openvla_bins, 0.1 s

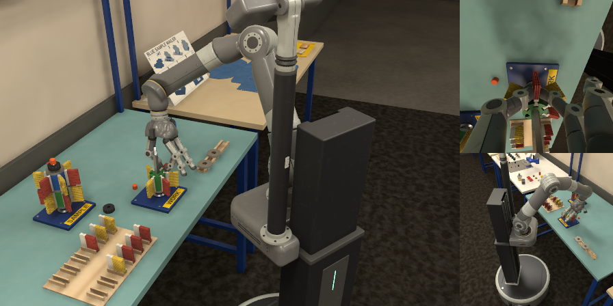R -238 46 1641, 4 95 31, 93 8 -36, 3, tips 0 -14 175, 30 102 174, 0 12 177, -30 94 176. Base. Camera 986, -1 -86 -51

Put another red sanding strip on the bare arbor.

128 128 128 128 128 128 0 128 121 132 128 125 130 128 139 135 128 128 128 128 128 128
